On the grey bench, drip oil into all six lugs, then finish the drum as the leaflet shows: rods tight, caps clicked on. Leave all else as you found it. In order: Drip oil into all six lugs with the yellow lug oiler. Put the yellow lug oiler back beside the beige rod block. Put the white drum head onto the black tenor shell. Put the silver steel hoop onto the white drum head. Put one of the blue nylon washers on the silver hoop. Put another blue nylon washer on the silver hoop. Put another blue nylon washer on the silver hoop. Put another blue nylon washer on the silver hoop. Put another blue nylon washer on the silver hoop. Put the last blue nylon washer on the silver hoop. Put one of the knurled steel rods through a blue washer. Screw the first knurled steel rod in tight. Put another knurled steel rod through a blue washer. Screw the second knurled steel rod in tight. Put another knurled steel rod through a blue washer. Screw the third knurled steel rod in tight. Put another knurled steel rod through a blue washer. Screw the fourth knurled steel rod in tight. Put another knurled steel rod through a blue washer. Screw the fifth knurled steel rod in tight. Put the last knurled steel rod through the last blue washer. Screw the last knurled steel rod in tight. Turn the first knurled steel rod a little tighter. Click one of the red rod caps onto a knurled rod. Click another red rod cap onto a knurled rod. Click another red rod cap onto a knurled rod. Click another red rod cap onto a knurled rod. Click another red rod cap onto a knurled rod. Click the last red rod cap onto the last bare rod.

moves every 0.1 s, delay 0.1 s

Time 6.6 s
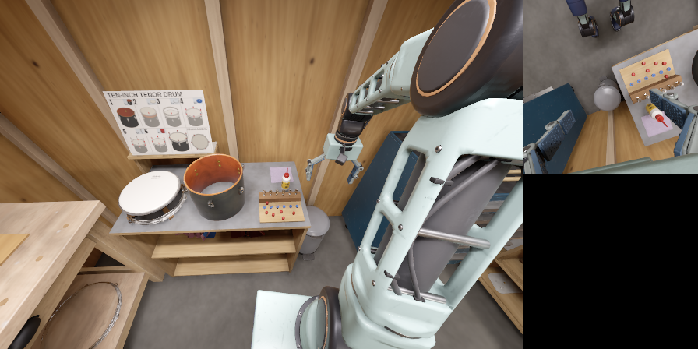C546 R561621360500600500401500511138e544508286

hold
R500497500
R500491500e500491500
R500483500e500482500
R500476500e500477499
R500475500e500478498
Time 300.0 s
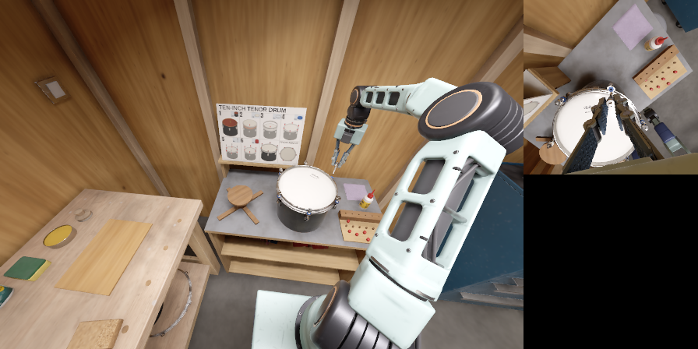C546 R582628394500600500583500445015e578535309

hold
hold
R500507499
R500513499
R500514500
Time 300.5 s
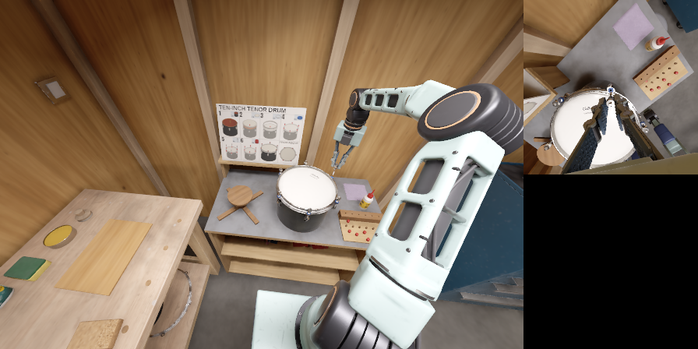C545 R582630394500600500583500445015e578536310

R500511500
R501509500
R501507501
R500504501
hold
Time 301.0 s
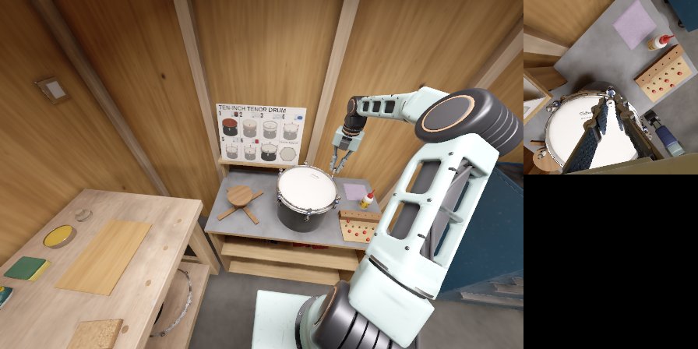C546 R583635394500600500583500445015e579538311

R500500500
hold
R500501500
R500506500
R500511500
R500514500
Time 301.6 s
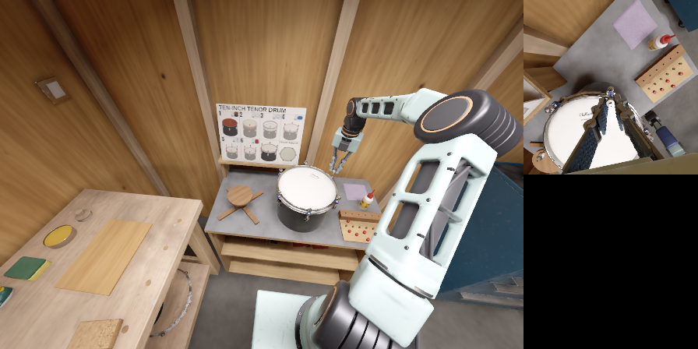C545 R583637394500600500583500445015e579538311

R500514500
R500512500e505506502
R500508500500504500500
R500504500500524500500
R500503501500546500500
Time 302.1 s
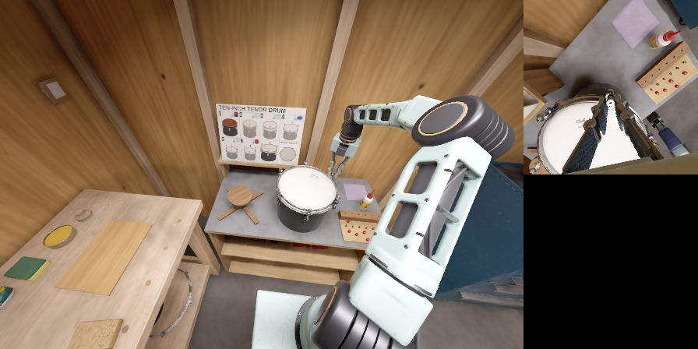C545 R583642394500600500582500443015e581541313

R500503501500557500500
R500503501500560500500
R500503501500560500500
R500503501500560500500
R500503501500559500500
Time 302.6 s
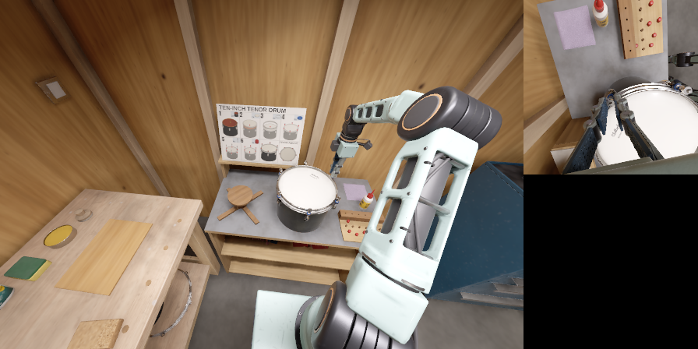C545 R583642395500600500487500401015e574538315

R500503501500559500500
R500503501500560500500
R500503500499560500500
R500503500499560500500
R500503500500559500500
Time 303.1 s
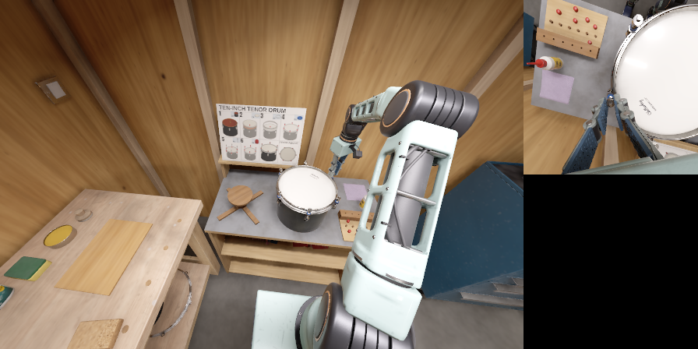C545 R583643395500600501410500457015e566536317

R500503500500560500500
R500503500499560500500
R500503500499560500500
R500503500500560500500
R500503500500559500500
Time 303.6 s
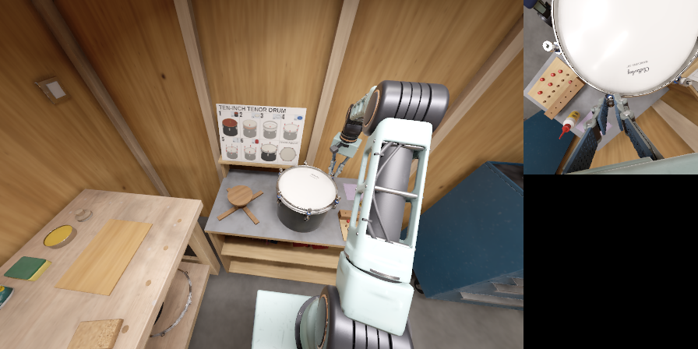C545 R583643395499600500428499569015e557535320

R500503500500560500500
R500503500500559500500
R499503500499559500500
R499503500499559500500
R499503500500559500500
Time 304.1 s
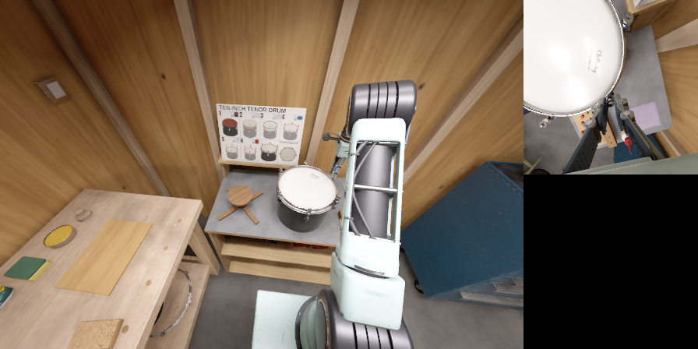C545 R583643394499600500519500598015e549536323

R499503500500560499500e487504505
R499503500499560500500
R500503500500559500500
R499503500500555500500
R500503501500536500500
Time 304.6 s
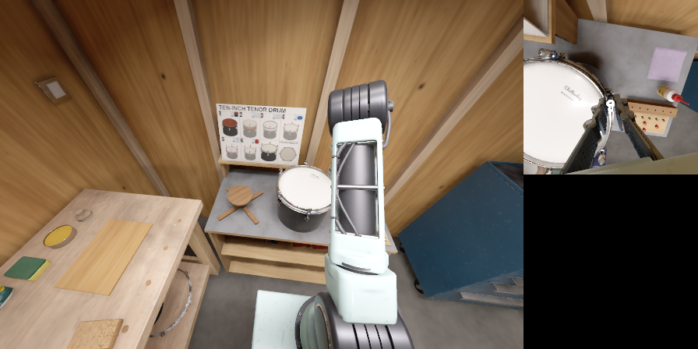C545 R583643394499600501596501528015e542538325

hold
hold
hold
R500503501499500500510
R500503501499500500508
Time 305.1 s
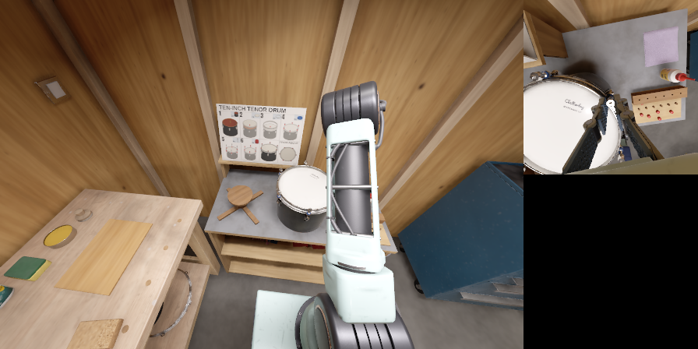C545 R583643394499600501600501497015e540539326

hold
hold
R500499500501487500500
R500499501501464500500
R500499501500447500500
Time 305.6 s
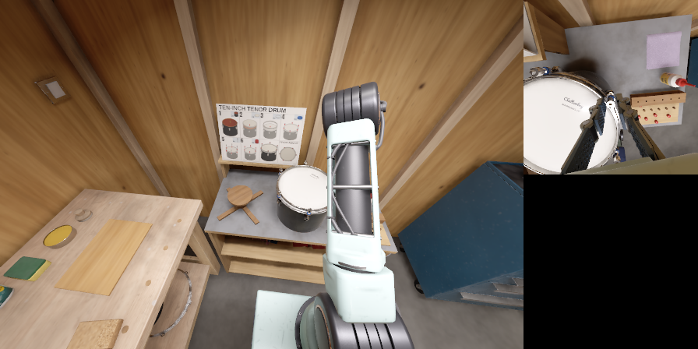C546 R583644394499600500600501504023e541539326

R499500500500442500500
R500500500500442500500
R500499500500441500500
R500499501500440500500
R500500500500441500500
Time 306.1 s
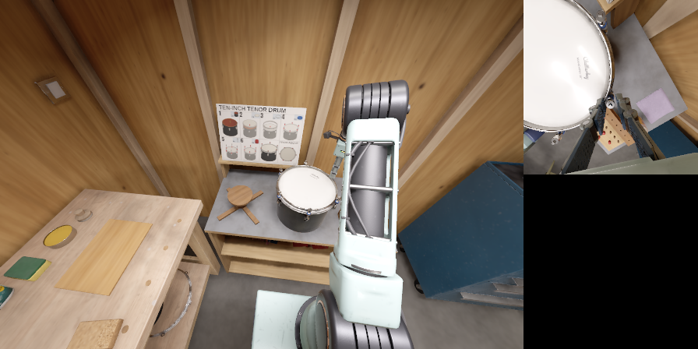C546 R583643395500600500536500593023e548536324

R500500500500441500500
R500500500500442501500
R500500500500441501500
R500499500500442500500
R500499500500441500500
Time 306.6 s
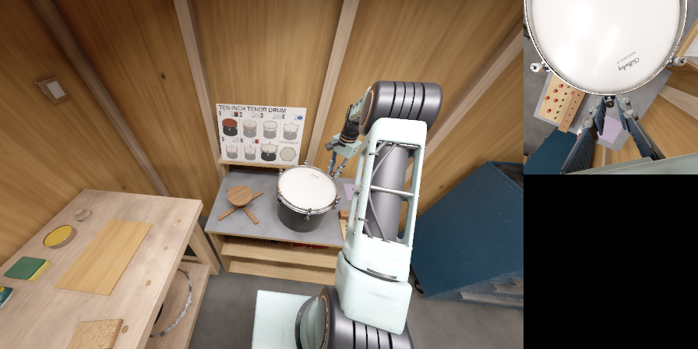C546 R583643395500600500441499581023e556535320

R500500500500442500500
R500500500500442500500
R500500500500442500500
R500500500500441500500
R500500500500441500500
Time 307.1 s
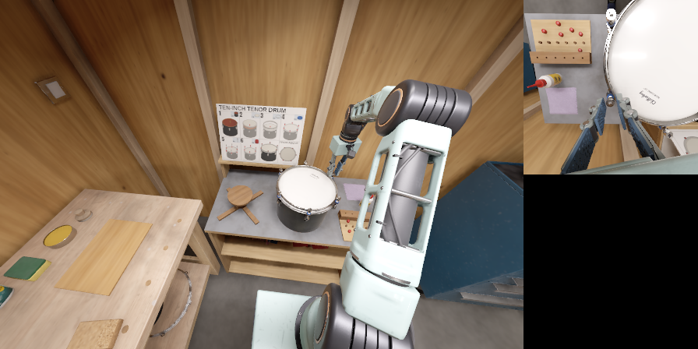C546 R583643395500600501404500473023e563535318

R500500499499442500500
R500500499499442500500
R500500500500442500500
R500499501500441501500
R500500500500441501500
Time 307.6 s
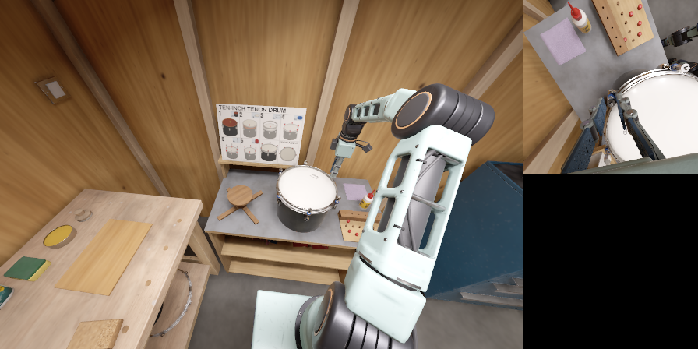C546 R583642395500600500479500402023e571537315

R500500500500441500500
R500499500500441500500
R500499500500442500500
R500500500500455500485
R500500500500478500500
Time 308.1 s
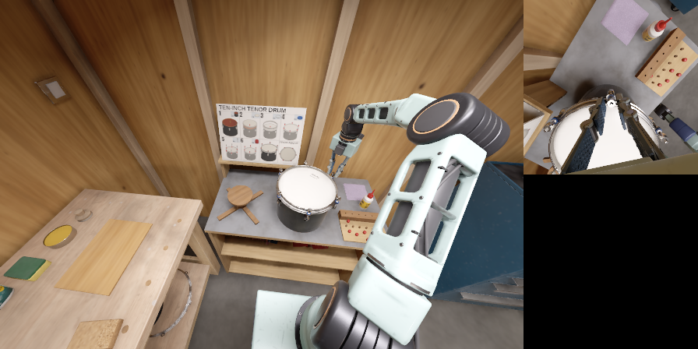C546 R583642395500600500577500436023e579540313

R500500500500494500500
hold
hold
hold
R499500501500514501500
R499500501501537501500
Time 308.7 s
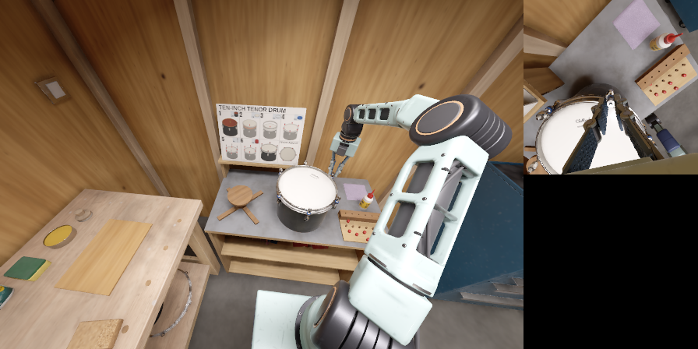C546 R583642395501600500584499445015e580541313

R499501500501553500500e490494502
R499501501500559499500
R499501501500560500500
R499501501500559500500
R499501501500559500500
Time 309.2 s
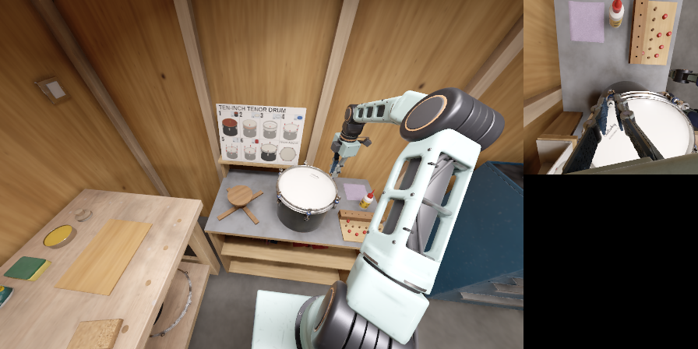C545 R583642395500600500508500400015e574538314

R499501501500560500500
R499501501500559500500
R499501501500559500500
R499501501500560500500
R499501502500560500500
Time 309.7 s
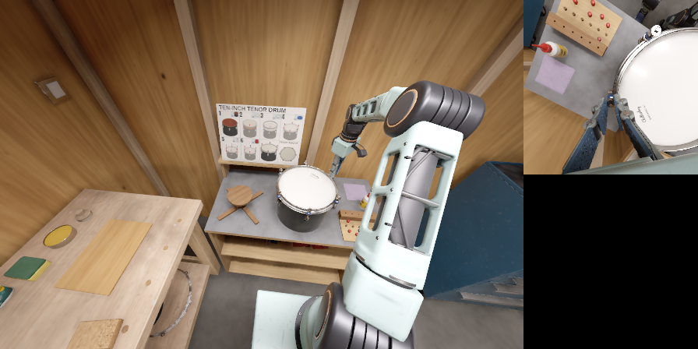C545 R583642394500600500415500447015e566535317

R499501502500559500500
R499501502500559500500
R499501502500560500500
R500501502500560500500
R500501501500559500500
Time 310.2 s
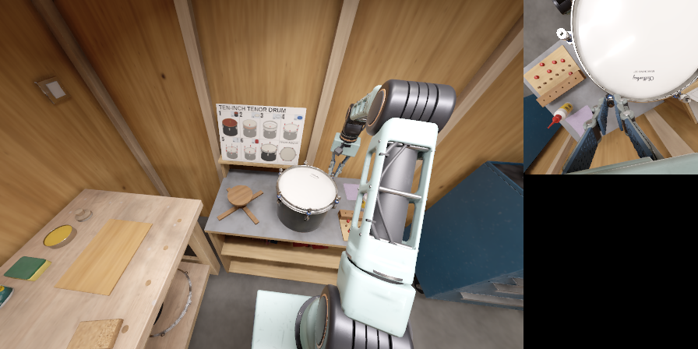C545 R583642394499600500415499552015e558535320

R500501501500559499500
R500501501500560499500
R500501501500559499500
R500501501500559500500
R500501501500559500500e488503505
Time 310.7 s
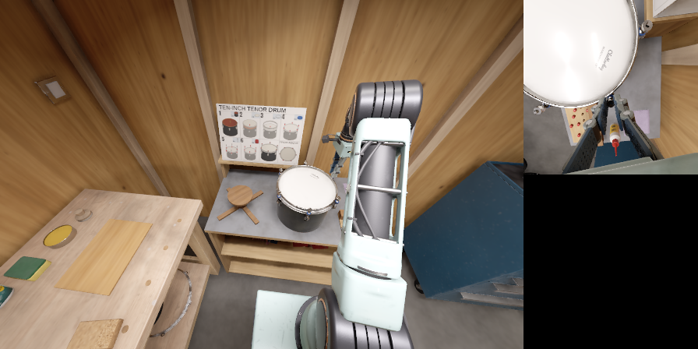C545 R583642394499600500497500600015e550536323

R500501501500559499500
R500501501500559499500
R500501500500559500500
R500501500500558500500
R500501500500545499500
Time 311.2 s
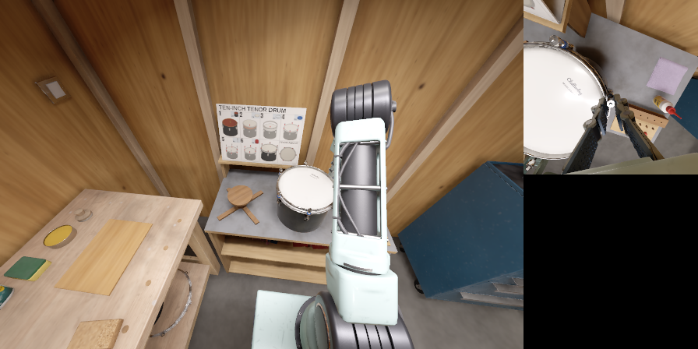C545 R583643395499600501593501537015e543538325

R500501500499522499500
hold
R500501500500500500500
hold
hold
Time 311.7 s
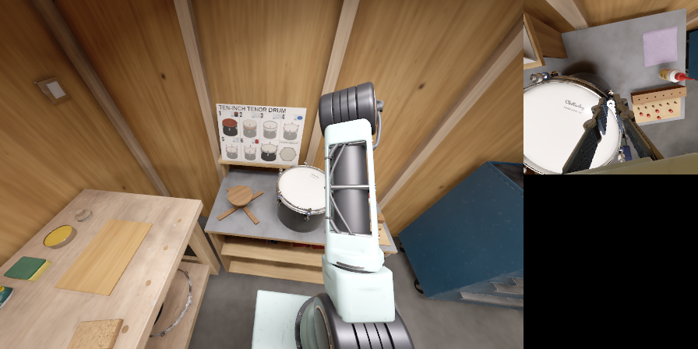C546 R583643395500600500600500497015e539539327

R500501500500500500510
R500501500500500500508
hold
hold
R500499500500487500500
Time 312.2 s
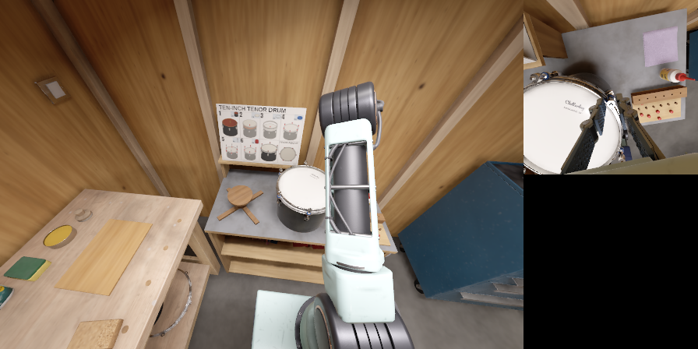C546 R583643394500600500600500497023e539539326

R500499500500463500500
R500500500500447500500
R500500500500442500500
R500500500500441501500
R500500500500441500500
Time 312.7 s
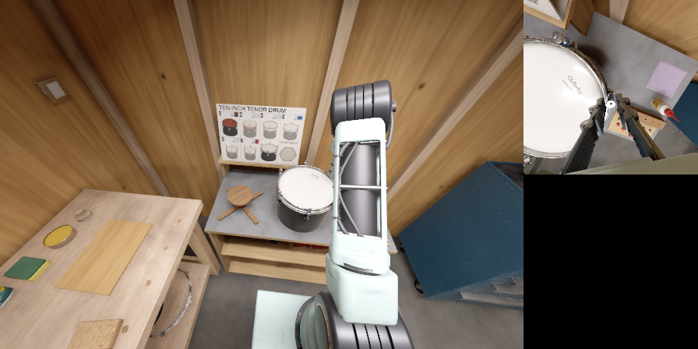C546 R583643394500600500579500561023e544537324

R500500500500441500500
R499499500500441500500
R500499501500441500500
R501500500500441500500
R500501500500442501500
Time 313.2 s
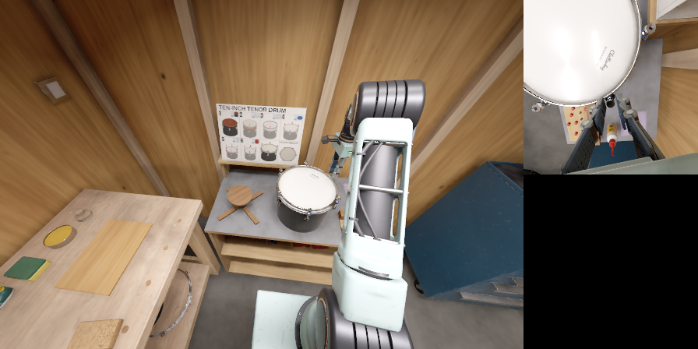C546 R583643395500600501481499598023e552535322

R500500500499442501500
R500500500500441500500
R500500500500441500500
R500500500500441500500
R500500500500441500500
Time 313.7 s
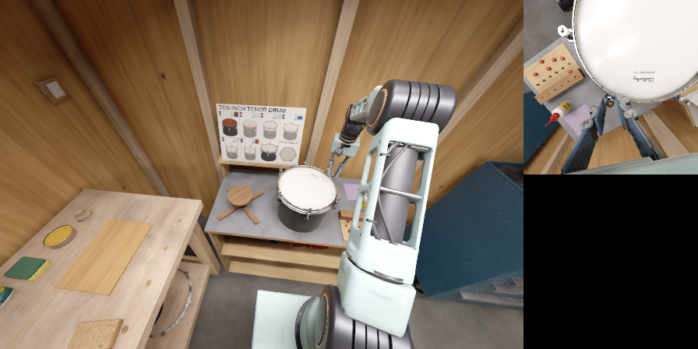C546 R583643394500600500408500539023e560535319

R500501500500442500500
R500500500500441500500
R500500500500441500500
R500500499500442500500
R500500500500442500500
